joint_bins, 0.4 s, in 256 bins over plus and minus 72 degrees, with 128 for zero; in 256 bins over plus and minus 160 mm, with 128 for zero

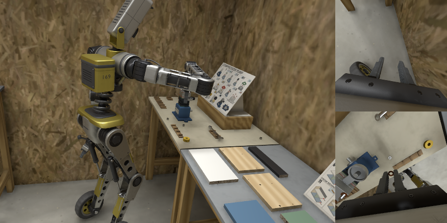R joints 80 56 -78 115 87 -96 -73, 396 -224 972, -1 0 -100, -75 -66 0, 15. L joints 9 18 -121 29 44 -32 22, 19 360 420, -22 40 -89, 83 56 4, 40. Torso joints 426. Base. Camera -707 -1142 1448, 67 64 -36, 72 -69 11

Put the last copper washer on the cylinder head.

142 95 129 90 132 118 147 28 128 128 128 128 128 128 128 92 128 128 128 128
